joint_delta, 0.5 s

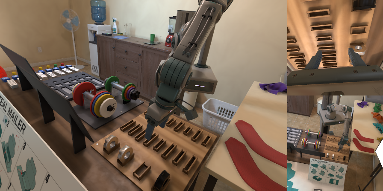R joints -18 52 -30 86 18 54 -78, 620 -52 112, -11 -16 -98, 89 -46 -3, 72. Torso joints 560. Base. Camera 1057 -20 471, -87 -16 -47, -22 97 7

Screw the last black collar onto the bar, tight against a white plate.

R536669523150494667595500 B500500500
